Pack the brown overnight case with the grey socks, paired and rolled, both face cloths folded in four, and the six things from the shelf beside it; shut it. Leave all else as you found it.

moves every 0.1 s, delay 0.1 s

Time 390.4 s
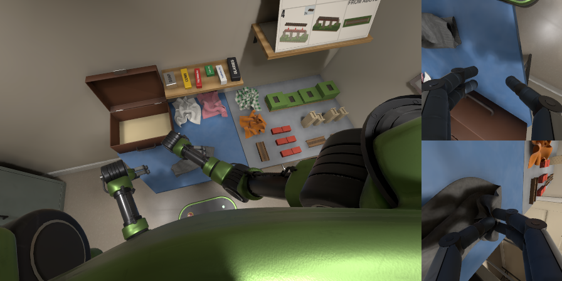C566 R489727332576564512563423510000t500496642i512510645m488509645e526653279 L416718302529589534417541462042t500530645i512471647m488471646e456656214

R490505498501500495500
R490506498501500497500
R491505498
R494503498500500499500
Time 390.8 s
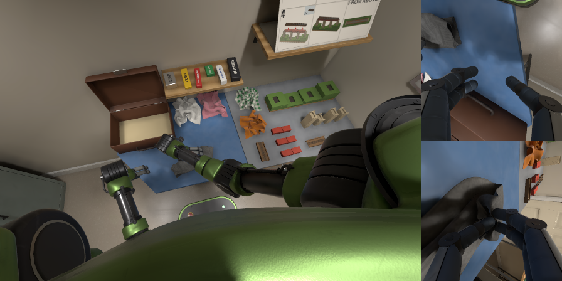C566 R486729332581558512557418509000t500496642i512510645m488509645e519650283 L416718302529589534417541462042t500530645i512471647m488471646e456656214

hold
hold
hold
hold
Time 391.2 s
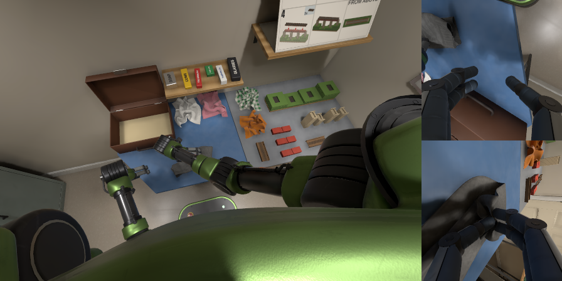C566 R485729331581557512556418509000t500496642i512510645m488509645e517649284 L416718302529589534417541462042t500530645i512471647m488471646e457656214

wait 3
R502500500
hold
hold
R501499499
hold
hold
R500500499500500502500t500505498i500493498m500494498
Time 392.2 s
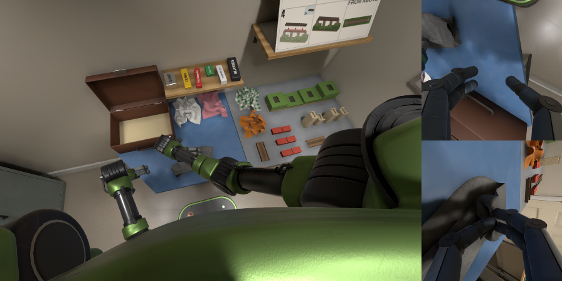C566 R485729331581557512556418509000t500496642i512510645m488509645e517649283 L416718302529589534417541462042t500530645i512471647m488471646e456656214

R499500499500500505500t500504498i500494498m500495498
R498500499499500508500t500501500i500496499m500497499
R498501499498500510500t500494502i500501500m500502501
R498501499498500512500t500490503i500504501m500505502
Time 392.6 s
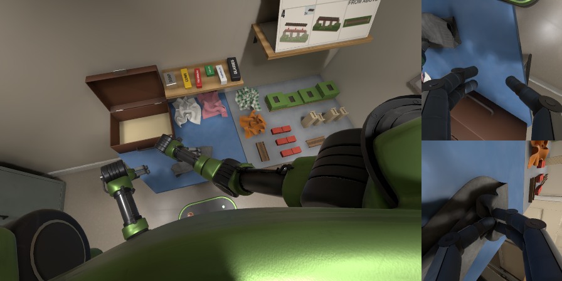C566 R484730331578562512561422509000t500495643i512510646m488509645e519650282 L416718302529589534417541462042t500530645i512471647m488471646e457656214

R497501498498500513500t500489503i500506501m500506502
R497501498498500513500t500491502i500506501m500506501
R497501499498500514500
R498501499498500514500t500496500i500504500m500504500
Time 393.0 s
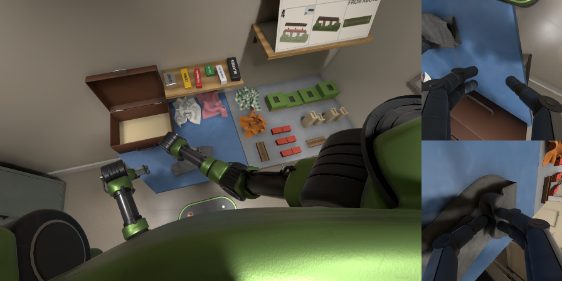C566 R482731331567573510572432511014t500484646i512515647m488515647e525653280 L416718302529589534417541462042t500530645i512471647m488471646e456656214

R498501499498500514500t500497500i500503500m500504500
R498501499498500514500t500496500i500504500m500504500
R498500499498500514500m500503500
R498501499498500514500t500496500i500504500m500504500
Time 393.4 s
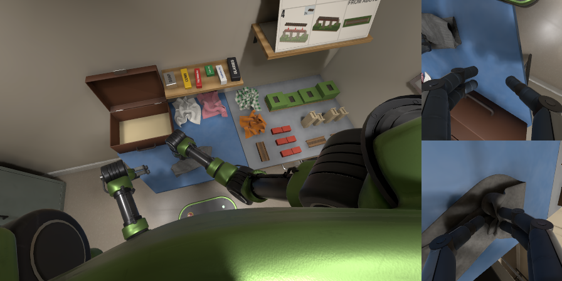C566 R481731331554584508583445513022t500480646i512519647m488519647e531655277 L416718302529589534417541462042t500530645i512471647m488471646e456656214

R498500499498500514500t500496500
R498501499498500514500t500493500i500505500m500504500
R499500499498500514500i500503500
R499500499498500513500t500492500i500504500m500504500
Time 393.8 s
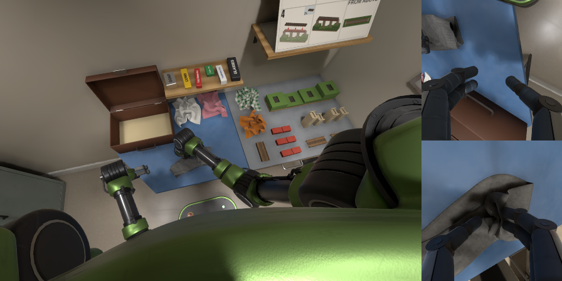C566 R480732331540592506591460514031t500475645i512523647m488523647e537657274 L416718302529589534417541462042t500530645i512471647m488471646e456656214

R499500499499500512500t500493500i500504500m500504500
R499500499499500510500t500494500
R500500499499500508500t500495500
Rt500497500
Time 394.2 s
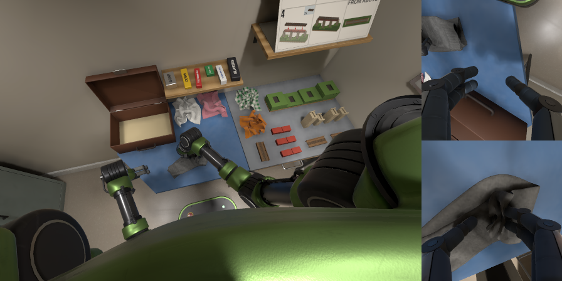C566 R479732330527596504595473515041t500469645i512527647m488527647e541658272 L416718302529589534417541462042t500530645i512471647m488471646e456656214

Rt500499500
R500500499500500501500
Rt500501500
Rt500501500
Rt500502500
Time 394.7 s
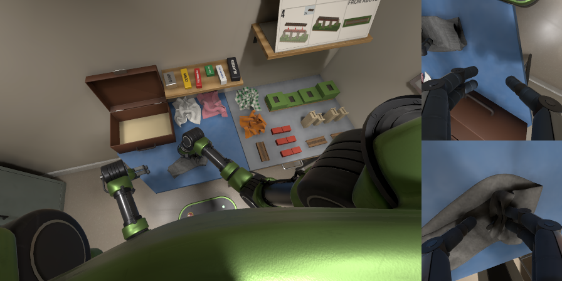C566 R479732330524597504596476515042t500468645i512528647m488527647e543658271 L416718302529589534417541462042t500530645i512471647m488471646e456656214

R501497500500500501500i500501500m500501500
R502492500500500503500
R503486500499501505500t500499501i500502500m500503500
R505481499499501508500
R506480499498501510500t500497500i500504500m500504500
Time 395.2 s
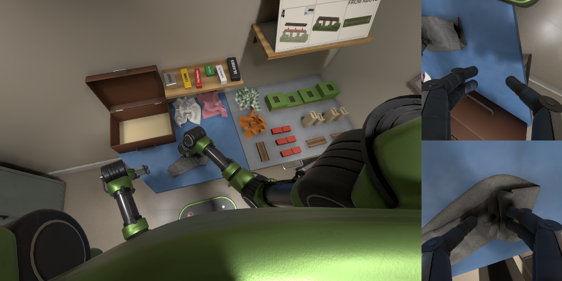C566 R479729330520598503597480515043t500469646i512529647m488529647e544658270 L416718302529589534417541462042t500530645i512471647m488471646e456656214

R508482500499501511500
R510487500499502512500t500496500i500505500m500504500
R512491501499502512500t500497500
R514493501498503512500t500495500i500505500m500505500
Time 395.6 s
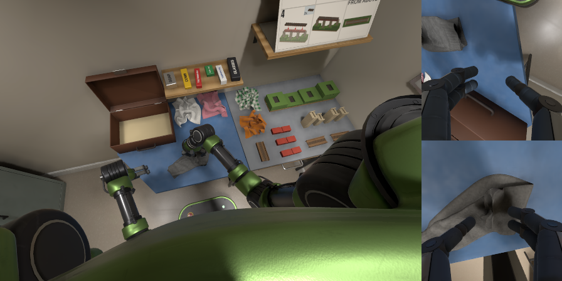C566 R481724331507600501599493513050t500466646i512533647m488533647e548659266 L416718302529589534417541462042t500530645i512471647m488471646e456656214

R515494502499503512500
R517495501499503512500t500495500i500505500m500506500
R519496502499502512500
R521497502499502512500t500495500i500505500m500505500
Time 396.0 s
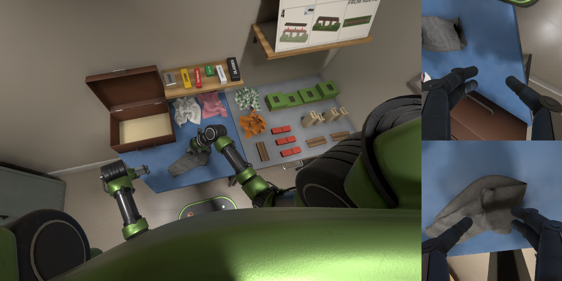C566 R486722331492600500599508510060t500461646i512538647m488538647e552659261 L416718302529589534417541462042t500530645i512471647m488471646e456656214

R521498502499502511500t500497500
R520499501499502510500t500497500i500504500m500503500
R516499501499502508500t500498500
R512500501500501505500
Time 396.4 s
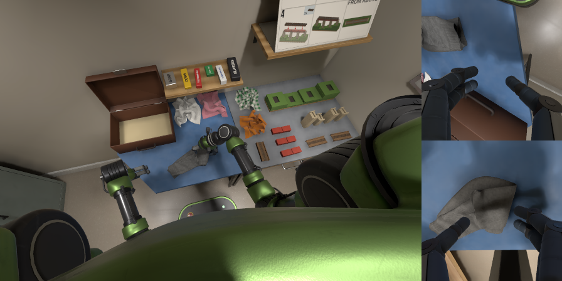C566 R493721332479598498598521507068t500457646i512542647m488542647e554659256 L415718302529589534417541462042t500530645i512471647m488471646e456656215

hold
R503500500500500501500
R501499499
hold
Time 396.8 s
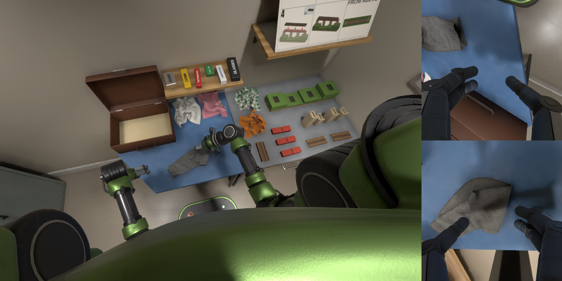C566 R495721333476597498597524507069t500456646i512543647m488542647e554659254 L415718302529589534417541462042t500530645i512471647m488471646e456656215

R500499499
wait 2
R501500499500502502500t500501500i500499500
R502500499500504505500t500500499i500500499
R503502499500506508500t500505500i500496500m500497500
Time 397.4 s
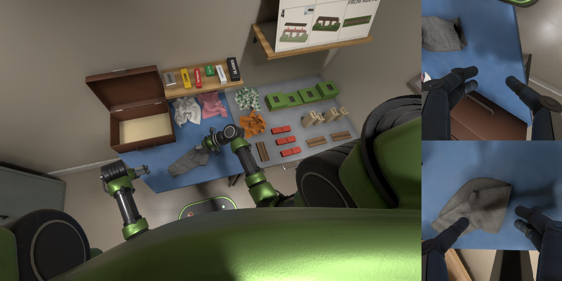C566 R495721333475597499597525506069t500456646i512543647m488542647e555659254 L415718302529589534417541462042t500530645i512471647m488471646e456656215

R503503499501508510500t500503500i500497500
R503505499501509512500t500504500i500497500
R502507499501510513500t500509499i500493499m500493499
R502509498501511514500t500502500i500499500m500499500
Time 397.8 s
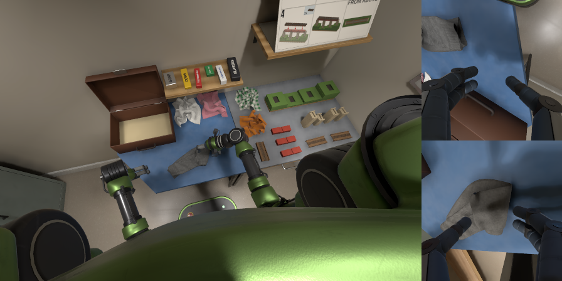C566 R495722333463593502593537497062t500460645i512539646m488540647e555658251 L415718302529589534417541462042t500530645i512471647m488471646e456656215

R501511498501510513500t500507499i500494500m500494499
R499513499501507509500t500497500i500500501m500501500
R497516500m500501500
R495515500i500502500m500501500
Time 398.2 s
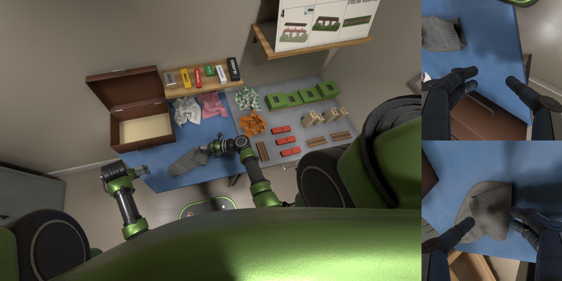C566 R496721332451587507586549488054t500465645i512536647m488536646e556652246 L416712302529589534417541462042t500530645i512471647m488471646e457650214

R495513500
R497508500
R499504500500500500500
hold
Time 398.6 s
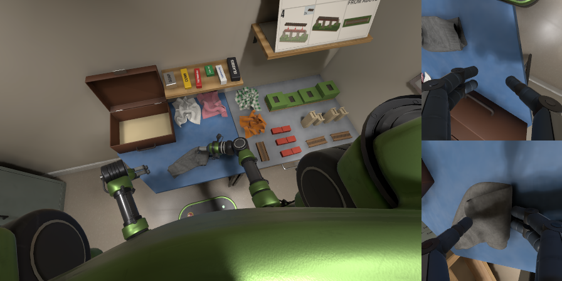C566 R493731333451587507586550488058t500462645i512537647m488537646e555658249 L415718302529589534417541462042t500530645i512471647m488471646e456656215

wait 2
R500500499t500501500i500499500m500499500
R500501499t500505500i500496500m500496500
R501502499i500495500m500495500
R501502499t500505500i500495500m500495500
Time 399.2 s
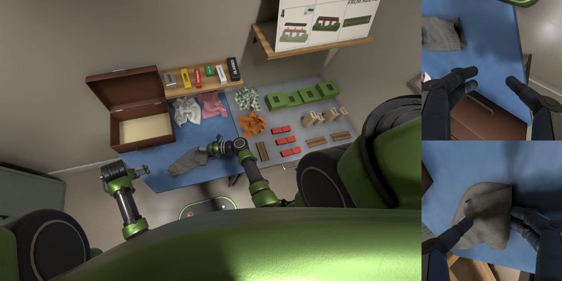C566 R493731333451587507586550488054t500464645i512535647m488535646e555658249 L415718302529589534417541462042t500530645i512471647m488471646e456656215

R501502499t500504500i500495500m500495500
R501502499t500502500i500498500m500499500
R501502499t500506499i500496499m500496499
R501502499t500504500i500495500m500495500
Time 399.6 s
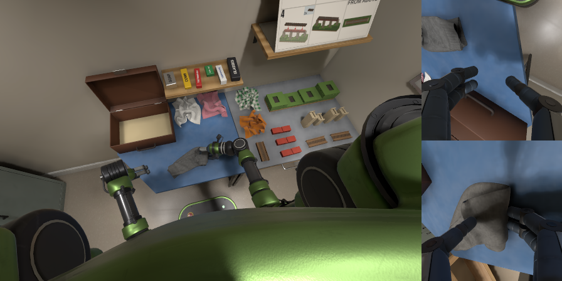C566 R494732333451587507586550488045t500468645i512531646m488531646e555658249 L415718302529589534417541462042t500530645i512471647m488471646e456656215

R501502499
Rt500503501i500496501m500496501
R501501499500500501500t500504500i500496500m500496500
Rt500504500i500495500m500495500
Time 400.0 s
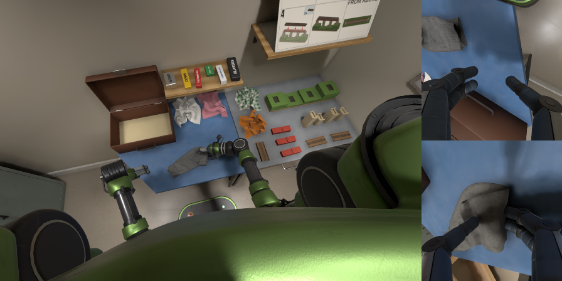C566 R494732333451587507586550488036t500473645i512526647m488526647e555658250 L415718302529589534417541462042t500530645i512471647m488471646e456656215

R500501499t500504500i500495500m500495500
R500501500t500504500i500495500m500495500
Rt500504500
Rt500501500i500499500m500499500
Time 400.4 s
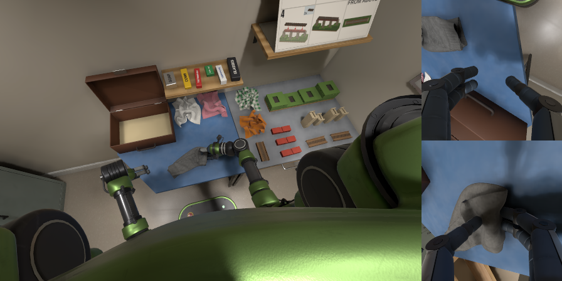C566 R494733333450586507585550488026t500477645i512520647m488520647e555658250 L415718302529589534417541462042t500530645i512471647m488471646e456656215

Rt500505499i500495499m500496499
Rt500509497i500492498m500492498
Rt500510497
Rt500508497i500493498m500493498
Rt500506499i500495499m500495499
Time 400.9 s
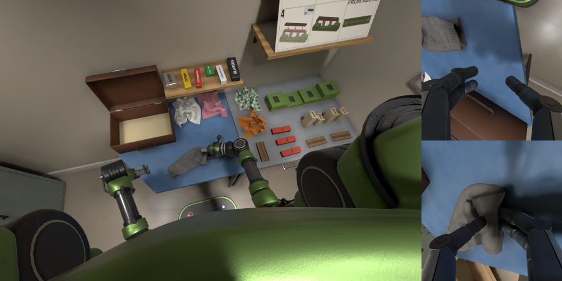C566 R494733333450586507585550488012t500485643i512514645m488514645e555658250 L415718302529589534417541462042t500530645i512471647m488471646e456656215

Rt500505499i500495499m500495499
Rt500505499
Rt500506498i500495499m500495499
hold
Rm500495499
Rt500507498i500495498
Rm500494498
Ri500494498
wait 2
R499496499500499499500t500513494i500490496m500490496
R497493499500498497500t500517492i500487494m500486494
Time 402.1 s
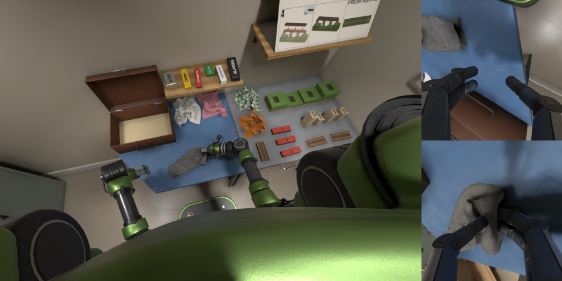C566 R494733333450586507585550488008t500487644i512511645m488512646e555658250 L415718302529589534417541462042t500530645i512471647m488471646e456656215

R494488500500497495500t500517492
R492484500499497493500i500487495
R490481500499496493500
R489479499499495492500
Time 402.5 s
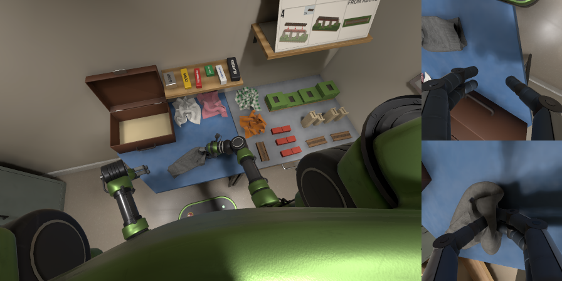C566 R492730333454589505588546490006t500488644i512510645m488511645e555658250 L415718302529589534417541462042t500530645i512471647m488471646e456656215

R488479498500495492500
R488480498500495493500t500517492
R487480497500495494500
R487481497500495495500
